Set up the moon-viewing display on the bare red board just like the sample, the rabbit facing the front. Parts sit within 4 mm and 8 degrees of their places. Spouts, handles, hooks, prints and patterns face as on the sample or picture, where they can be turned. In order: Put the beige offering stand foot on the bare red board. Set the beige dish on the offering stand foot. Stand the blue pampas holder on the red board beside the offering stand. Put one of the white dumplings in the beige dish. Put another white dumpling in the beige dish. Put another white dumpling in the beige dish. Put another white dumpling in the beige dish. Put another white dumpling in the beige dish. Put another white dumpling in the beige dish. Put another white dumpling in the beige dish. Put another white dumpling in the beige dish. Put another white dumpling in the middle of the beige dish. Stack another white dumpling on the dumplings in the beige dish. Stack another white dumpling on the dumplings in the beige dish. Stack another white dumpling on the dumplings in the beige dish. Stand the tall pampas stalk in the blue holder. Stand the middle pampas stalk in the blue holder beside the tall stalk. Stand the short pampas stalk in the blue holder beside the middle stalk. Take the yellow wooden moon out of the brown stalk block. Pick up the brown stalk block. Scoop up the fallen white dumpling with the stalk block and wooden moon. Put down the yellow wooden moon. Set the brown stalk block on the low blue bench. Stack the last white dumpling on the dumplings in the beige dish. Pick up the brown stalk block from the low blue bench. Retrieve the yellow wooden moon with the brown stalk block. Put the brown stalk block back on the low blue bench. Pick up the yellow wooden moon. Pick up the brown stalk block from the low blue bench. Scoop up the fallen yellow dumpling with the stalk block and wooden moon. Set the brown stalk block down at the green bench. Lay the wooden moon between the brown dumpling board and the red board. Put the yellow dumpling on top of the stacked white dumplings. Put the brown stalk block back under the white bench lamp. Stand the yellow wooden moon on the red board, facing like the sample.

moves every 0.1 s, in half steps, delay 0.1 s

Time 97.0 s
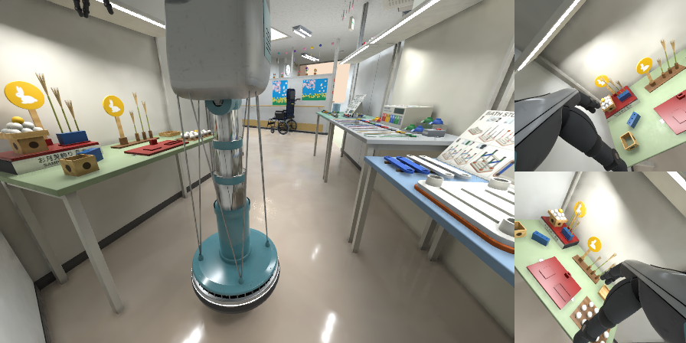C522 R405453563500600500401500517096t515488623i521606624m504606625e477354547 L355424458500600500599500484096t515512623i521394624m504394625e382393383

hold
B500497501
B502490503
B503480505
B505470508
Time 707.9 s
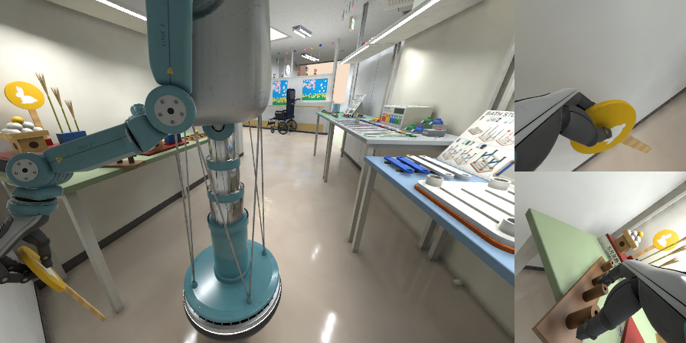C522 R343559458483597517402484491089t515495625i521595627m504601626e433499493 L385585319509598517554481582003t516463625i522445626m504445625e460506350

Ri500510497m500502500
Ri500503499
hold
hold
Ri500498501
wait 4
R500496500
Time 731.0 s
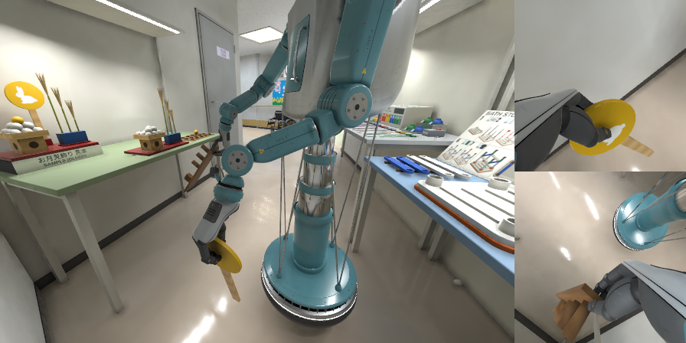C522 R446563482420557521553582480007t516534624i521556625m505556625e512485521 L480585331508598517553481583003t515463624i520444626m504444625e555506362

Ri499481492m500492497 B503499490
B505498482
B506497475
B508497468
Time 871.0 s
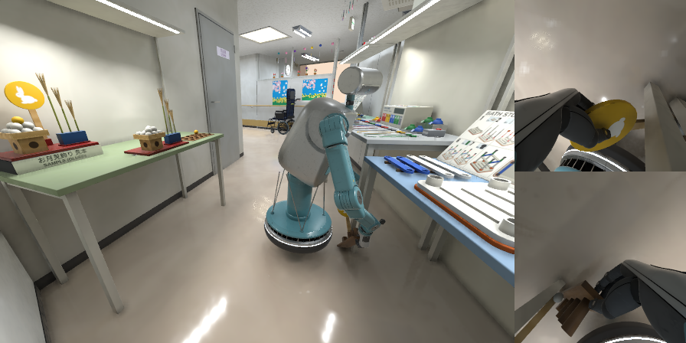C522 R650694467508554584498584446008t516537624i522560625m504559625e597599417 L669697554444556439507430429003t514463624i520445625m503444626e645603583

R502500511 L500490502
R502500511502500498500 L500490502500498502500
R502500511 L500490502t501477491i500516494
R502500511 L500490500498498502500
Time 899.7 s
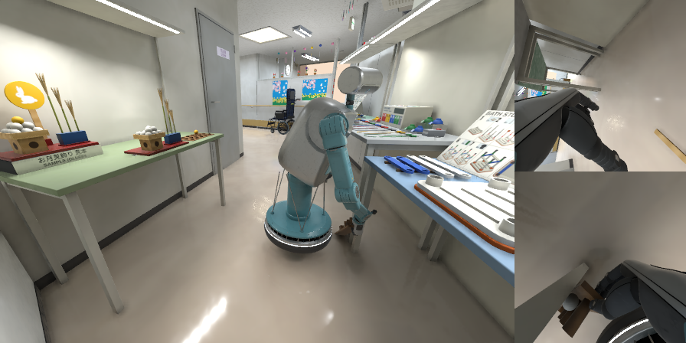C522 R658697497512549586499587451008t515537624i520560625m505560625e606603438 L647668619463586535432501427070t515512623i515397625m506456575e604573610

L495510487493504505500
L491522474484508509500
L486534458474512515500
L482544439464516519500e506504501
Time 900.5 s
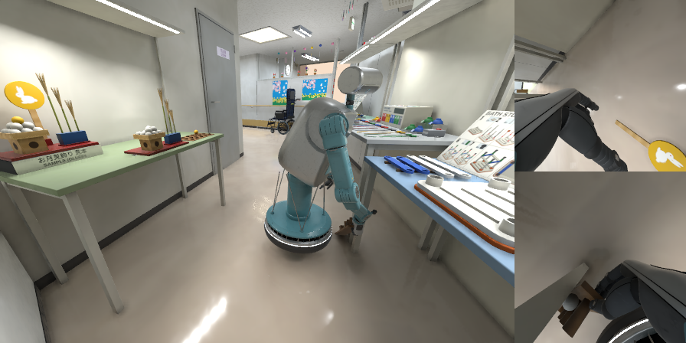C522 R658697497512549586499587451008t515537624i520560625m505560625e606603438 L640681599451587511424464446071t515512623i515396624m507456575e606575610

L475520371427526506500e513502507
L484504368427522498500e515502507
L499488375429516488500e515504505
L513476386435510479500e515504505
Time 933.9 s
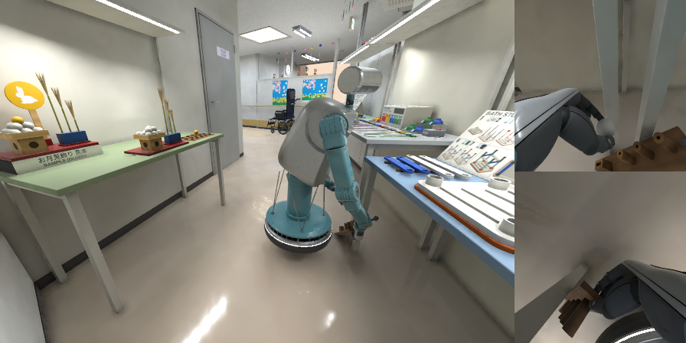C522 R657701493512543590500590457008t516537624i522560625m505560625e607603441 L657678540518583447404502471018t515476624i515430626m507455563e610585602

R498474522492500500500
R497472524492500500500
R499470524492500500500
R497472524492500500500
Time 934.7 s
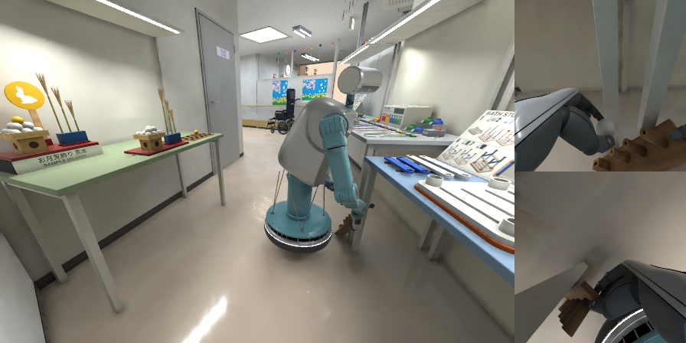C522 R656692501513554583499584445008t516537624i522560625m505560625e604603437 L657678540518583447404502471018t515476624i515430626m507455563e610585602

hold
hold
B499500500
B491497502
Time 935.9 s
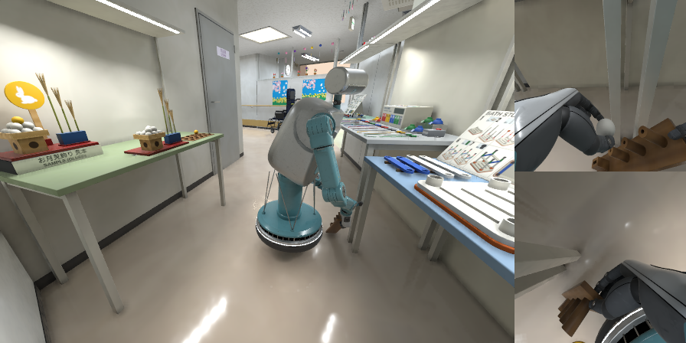C522 R642691506510554583500584446008t516537624i522560625m505560625e591603440 L641678544520583448405502468018t515476624i515430626m507455563e592585605

hold
R500498500
R502494498500496498500
R504490499496492497500
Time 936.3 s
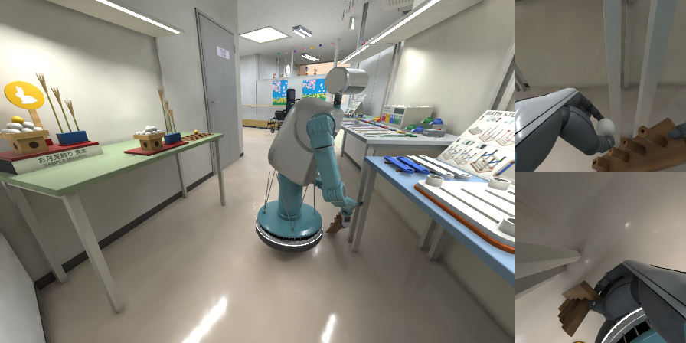C522 R642691506510554583500584445008t516537624i522560625m505560625e592603439 L641678544520583448405502468018t515476624i515430626m507455563e593585605

R506486499495490497500
R508482500495486495500
R511480498493482495500
R511478496491480494500
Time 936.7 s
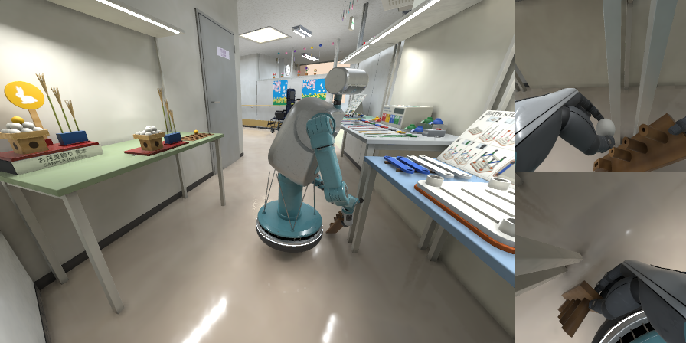C522 R643688505504558581508581442008t516537624i522560625m505560625e593603438 L641678544520583448405502468018t515476624i515430626m507455563e593585605

R513478496489478494500
R513478498489476494500
R515478499489476492500
R513478498489478492500
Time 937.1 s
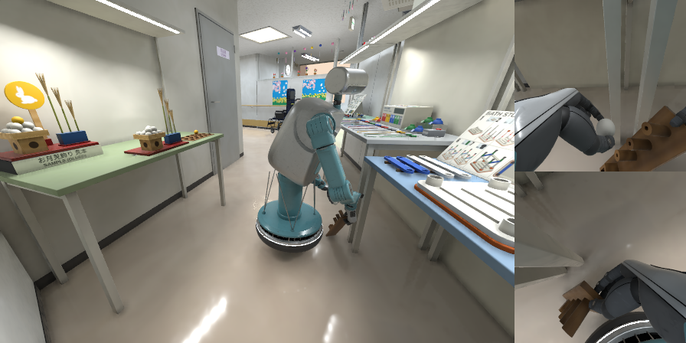C522 R646684504494566575522574437008t516537624i522560625m505560625e598601437 L641678544520583448405502468018t515476624i515430626m507455563e593585605

R513480498487478493500
R513482498487478493500
R513482498489478494500
R513484498489478494500
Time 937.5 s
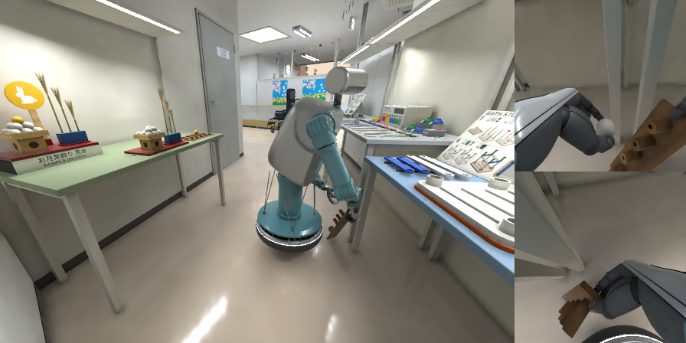C522 R648681504486573567536566434008t516537624i522560625m505560625e602599437 L641678544520583448405502468018t515476624i515430626m507455563e593585605

R512484500489476494500
R513486498487476493500
R513486498487478493500
R513486498489478494500
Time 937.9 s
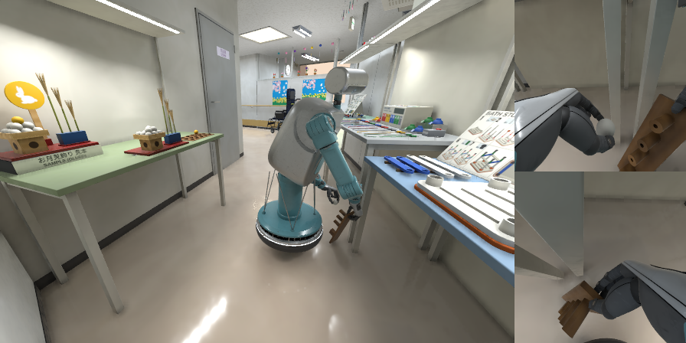C522 R650678503480580556550558436008t516537624i522560625m505559625e607597438 L641678544520583448405502468018t515476624i515430626m507455563e593585605

R513488498489478494500
R513490498487478493500
R513492498487478493500
R511492498487476493500
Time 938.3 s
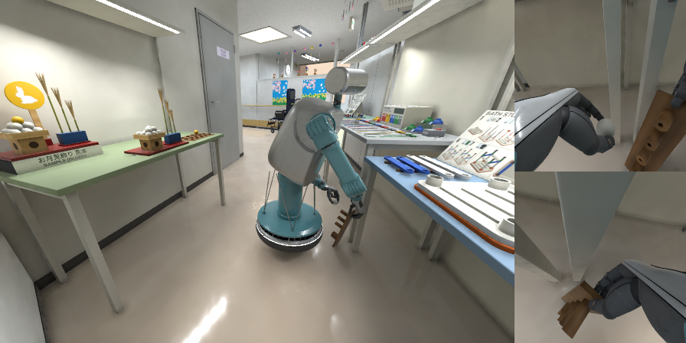C522 R653676503476586544563549440007t516537624i522560625m505559625e611594439 L641678544520583448405502468018t515476624i515430626m507455563e593585605

R511494498487476493500
R510494500487478493500
R512494500489478494500e504500513
R510496500489478494500e493508513
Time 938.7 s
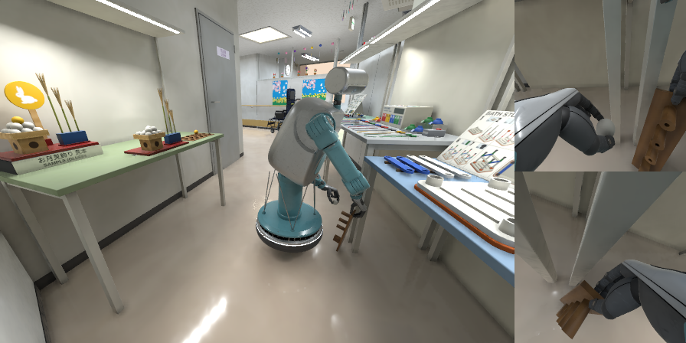C522 R655675502474591531575540447007t516537624i522560625m505559625e615592441 L641678544520583448405502468018t515476624i515430626m507455563e593585605

R508498500489482494500e489510512
R508498500491484494500e494508511
R506498499493488496500e495504507
R504498499496492497500
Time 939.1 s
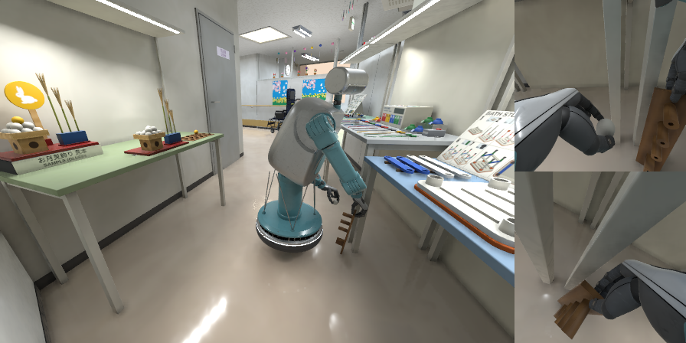C522 R657675501474594521583532455007t516538624i522560625m505559625e613594444 L641678544520583448405502468018t515476624i515430626m507455563e593585605

R502500500498496498500
hold
hold
Lt502490498
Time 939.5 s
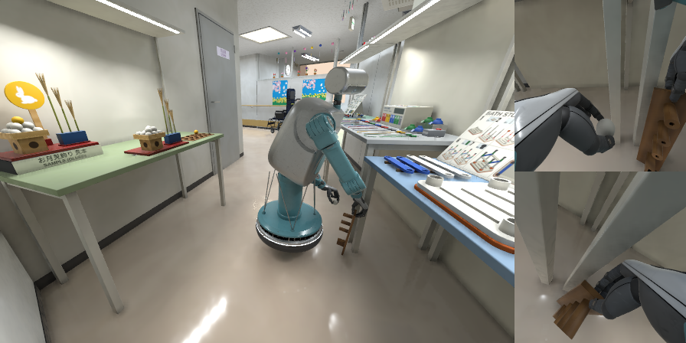C522 R657675501475595518585531457007t516538624i522560625m505559625e613594444 L641678544520583448405502468018t515476624i515430626m507455563e593585605

hold
R500498500500498502500
R502498502501496504500
R503500505501494504500
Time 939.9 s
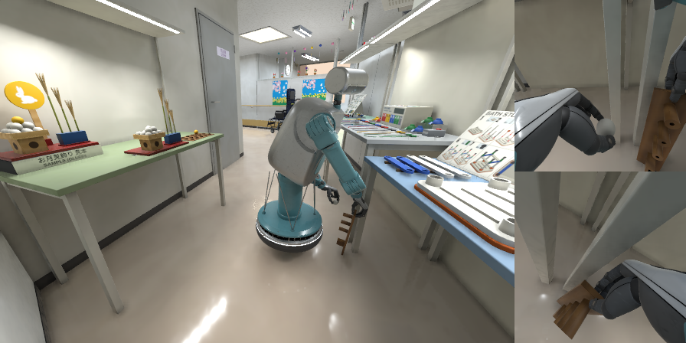C522 R657675501474595518585531458007t516538624i522560625m505559625e613594444 L641678544520583448405502468019t516476624i515430626m507455563e593585605

R503502505503492507500
R503502505502490509500e500502508
R503502505503492507500
R500504502e493506507
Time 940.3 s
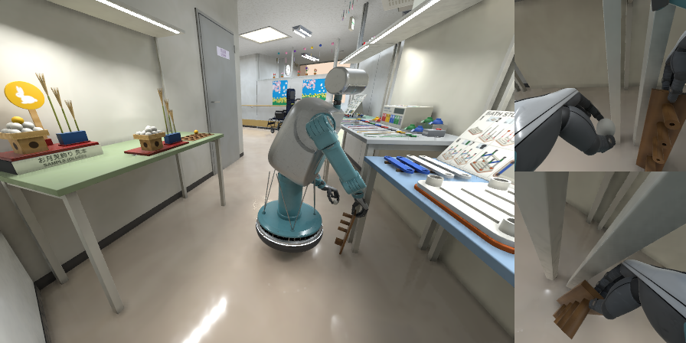C522 R658676502468593518586536463007t516538624i522560625m505559625e614594446 L641678544520583448405502468019t516476624i515430626m507455563e593585605

R500504500e493504505
hold
R500502500
R500502500
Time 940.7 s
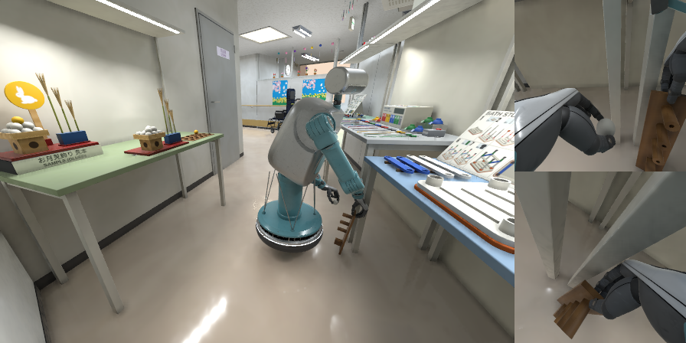C522 R657677502468593518586537464007t516538624i522560625m505559625e613594447 L641678544520583448405502468019t516476624i515430626m507455563e593585605

R500502500
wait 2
R502502498
R505502497 Lt499490498
R507502495
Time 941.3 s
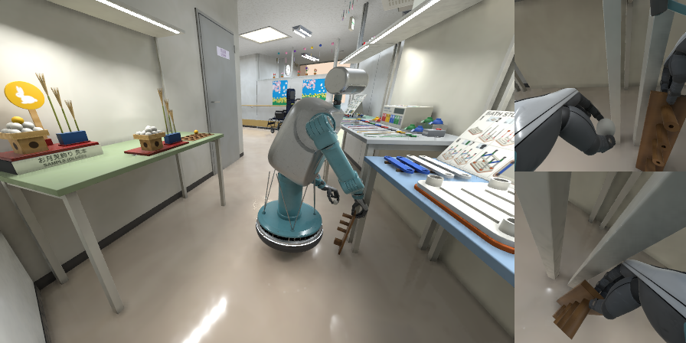C522 R658677502468593518586537464007t516538624i522560625m505559625e613594447 L641678544520583448405502468019t516476624i515430626m507455563e593585605

R509502494
R511502494
R509502496
R509502496500498500500
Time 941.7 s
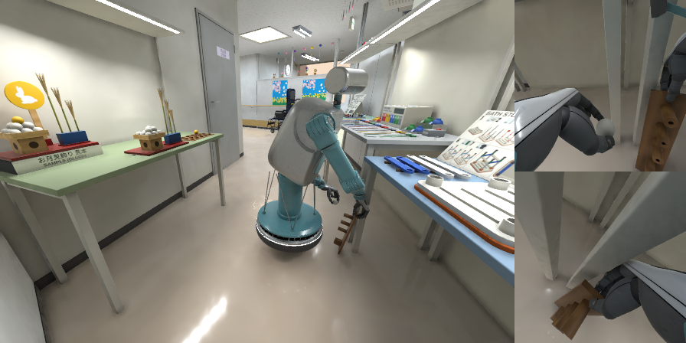C522 R660678501468593518586537464007t516538624i522560625m505559625e614594447 L641678544520583448405502468018t514476624i515430626m507455563e593585605

R509502494
R509502494
R509502496 Lt502490498
R509502498
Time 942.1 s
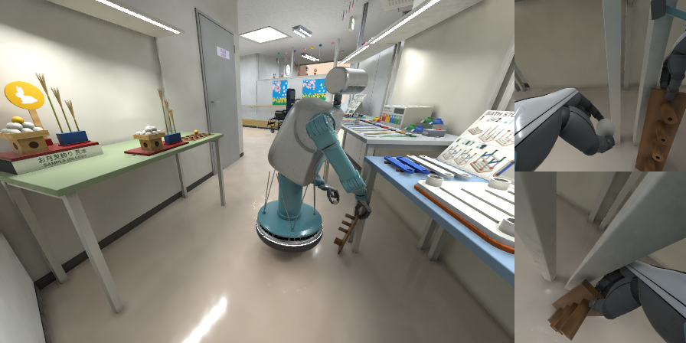C522 R662678500467593518586537465007t517538623i522560625m505559625e614593448 L641678544520583448405502468018t514476624i515430626m507455563e593585605

R507502497
hold
hold
R502500498
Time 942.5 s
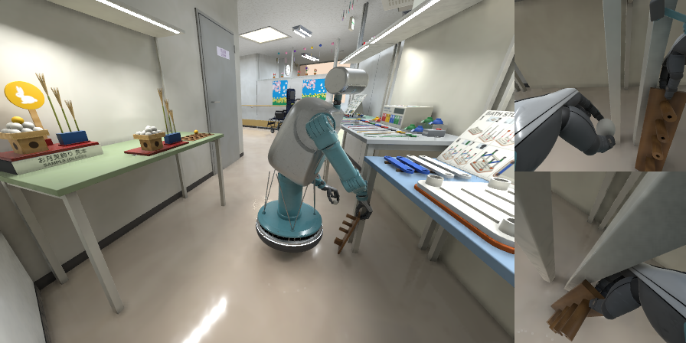C522 R663678500467593518586537465007t516538623i522560625m505559625e615593448 L641678544520583448405502468019t515476624i515430626m507455563e593585605

hold
R500500500t501521491i498486495m500491496
R500500500t500507498i499495499m500497499
Rt500499500i500501500m500501500
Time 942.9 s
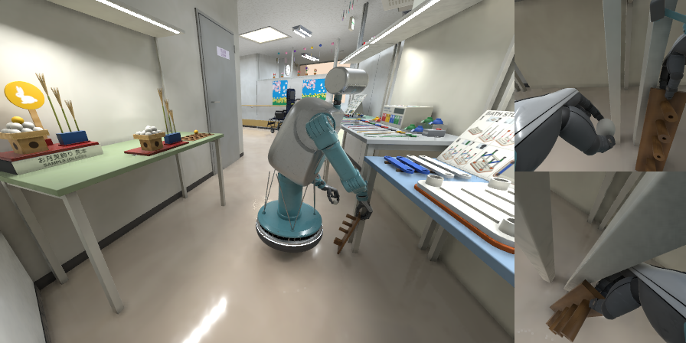C522 R663679500467593518586537465007t516538623i521560625m505559625e615593448 L641678544520583448405502468019t515476624i515430626m507455563e593585605

Rt500499500i501501500
Rt500499500i501502500m500502500
Rt500498500i501502500m500502500
Rt500493500i500506500m500505500
Rt500492500
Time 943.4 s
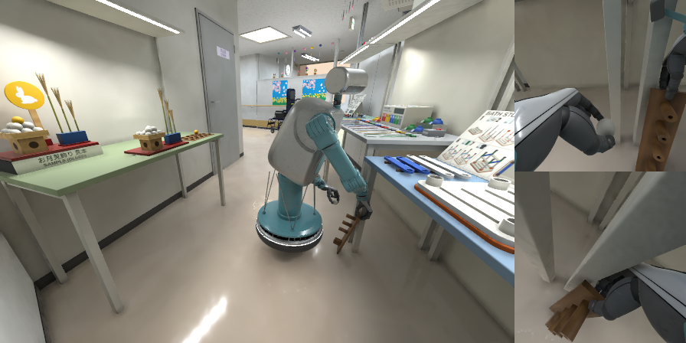C522 R663679500467593518586537465012t516535624i522563625m505562626e615593448 L641678544520583448405502468019t515476624i515430626m507455563e593585605

Ri499502500
Rt499497500m499501500
hold
hold
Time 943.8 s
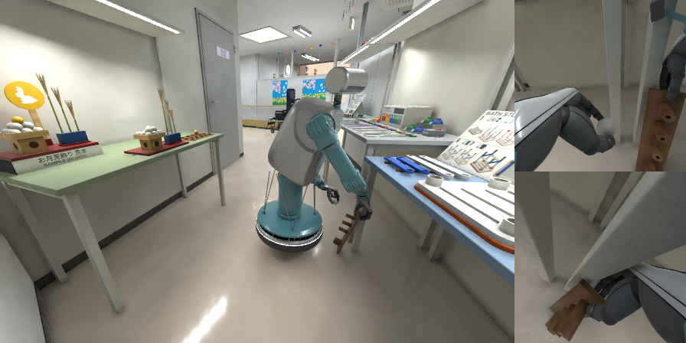C522 R663679500467593518586537465024t515528624i521566625m504566626e615593448 L641678544520583448405502468019t515476624i515430626m507455563e593585605

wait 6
R502492498
R504484499
R507478497
R505476497
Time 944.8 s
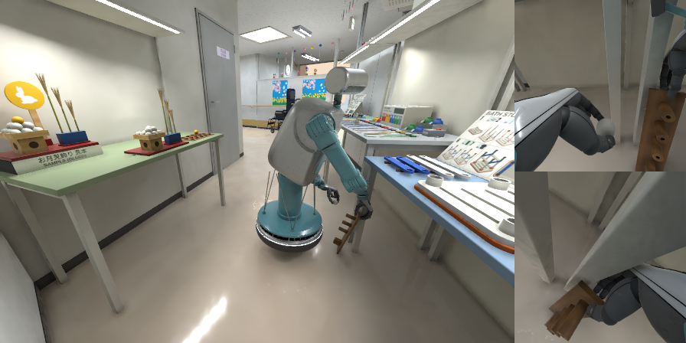C522 R664676499467593518586537465024t515527624i521566625m504566626e615593447 L641678544520583448405502468019t515476624i515430626m507455563e593585605

R503472496
R498472498
R486480499
R471488500
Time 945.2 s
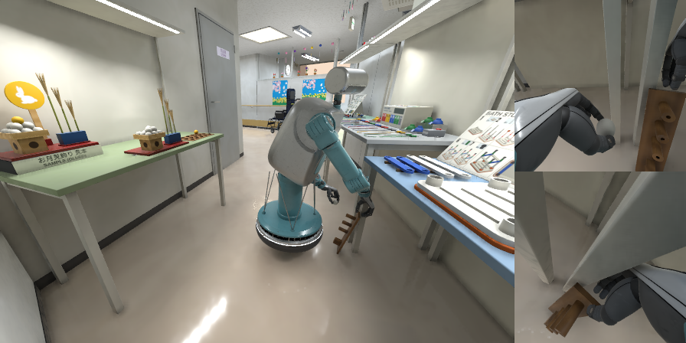C522 R664671499468593518586537465024t515528624i521566625m504566626e616591444 L641678544520583448405502468019t515476624i515430626m507455563e593585605

R465494501e494502478
R469496500e500498482
R482498500e502496490
hold
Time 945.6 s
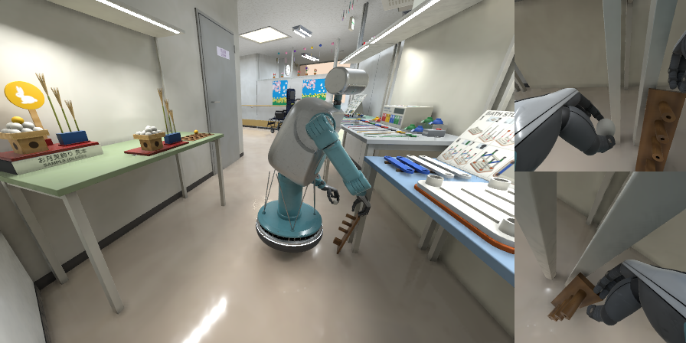C522 R657669499468593518586537465024t515527624i521566625m504566626e615592439 L641678544520583448405502468019t515476624i515430626m507455563e593585605

hold
hold
B499500499
B492496493
B478490483
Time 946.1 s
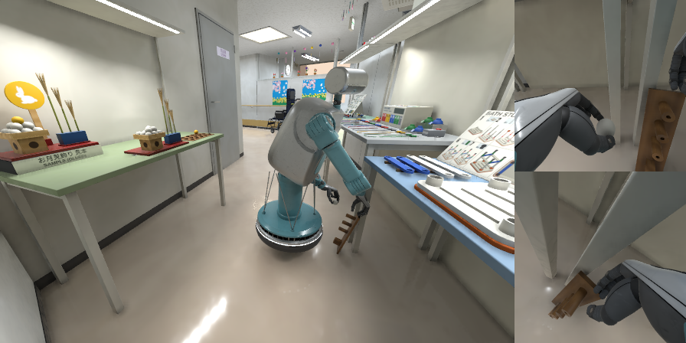C522 R656670499467593518586537465024t515528624i521566625m504566626e615591439 L641678543520583448405502468019t515476624i515430626m507455563e593585605

B464484473
B456480467
B456480466
Lt500490498 B462483471
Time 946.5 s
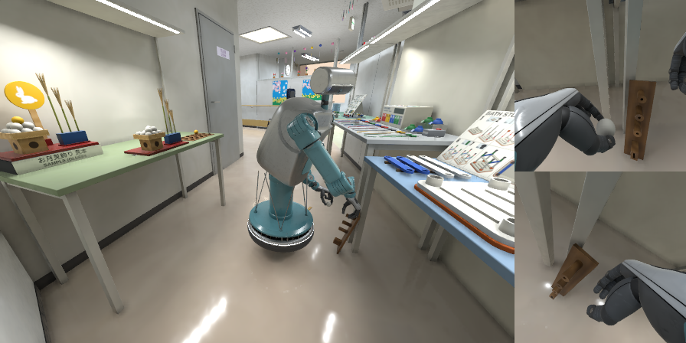C522 R636669491469593521583537458024t515527624i521566625m504566626e594591436 L625678537515583446403502477019t515476624i515430626m507455563e583585603

B474489480
B489496491
B499500496
B502500492
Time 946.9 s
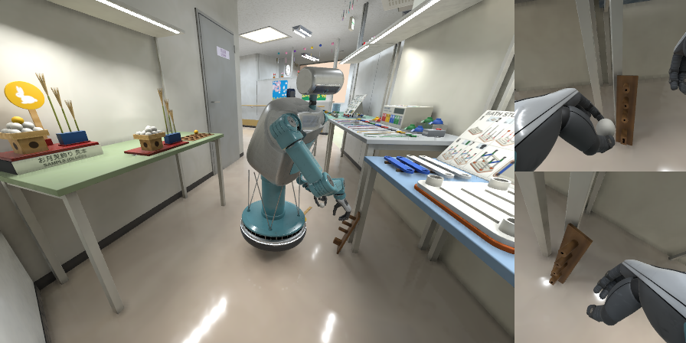C522 R624669488470593522580537453024t515527624i521566625m504566626e574591434 L615678534512583445402503482018t515476624i515430626m507455563e575585601

B500499483
B498498475
B497498468
B497497462
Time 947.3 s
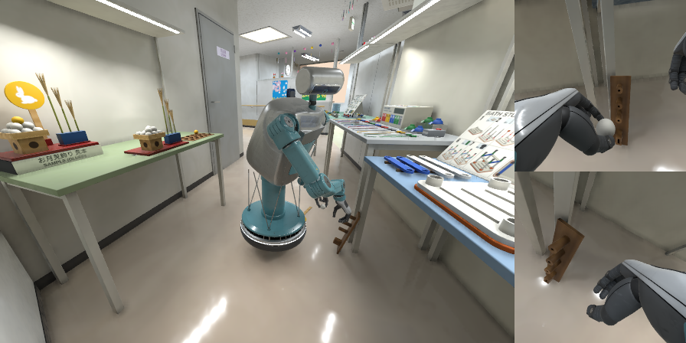C522 R621669482472593524578537449024t515527624i521566625m504566626e570591432 L615678529509583445401502487018t515476624i515430626m507455563e578585599

B497496456
B496496450
B495496444
B495496439
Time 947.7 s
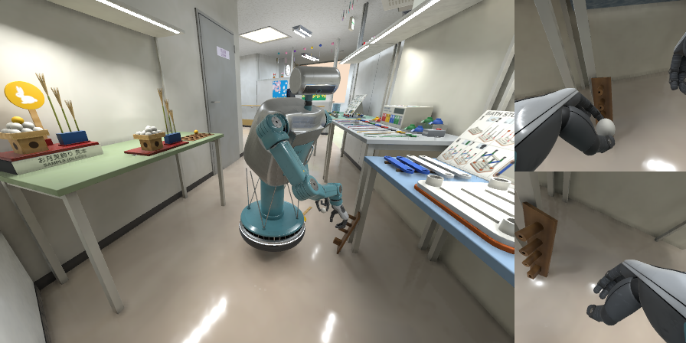C522 R611669469475593528569537438024t515527624i521566625m504566626e555591427 L612678516501583444400502502018t515476624i515430626m507455563e585585591

B495496434
B495495430
B494495427
B494495424
